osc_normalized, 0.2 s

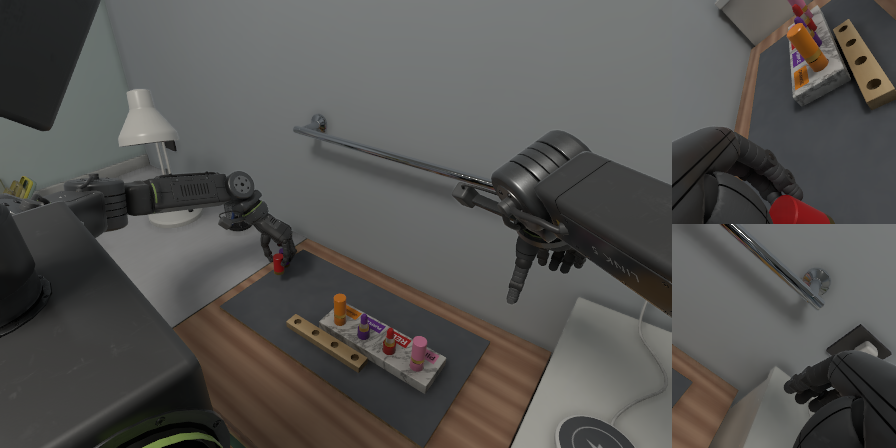R 541 -173 1133, 0 0 -100, 100 0 0, 81, tips 13 -10 103, 18 89 104, 3 90 105, -11 90 102, -24 88 86. L 537 387 863, 0 0 -100, -50 87 0, 21, tips 13 -20 104, 20 -53 106, 5 -54 105, -8 -34 53, -18 -33 48. Base. Camera 79 -296 1478, 58 61 -54, 72 -70 -1

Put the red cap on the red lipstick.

[0.000, 0.000, 0.000, 0.000, 0.000, 0.000, -1.00, 0.000, 0.000, 0.000, 0.000, 0.000, 0.000, 0.000, 0.000, 0.000, 0.000, 0.000, 0.000, 0.000, 0.000, 0.000, 0.006, -0.267, 0.126, 0.000, 0.000, 0.000, 0.87, -0.005, -0.014, -0.004, -0.001, 0.009, -0.004, 0.000, 0.006, -0.003, 0.000, 0.000, -0.009, 0.005, 0.000, -0.009, 0.000, 0.000, 0.000]
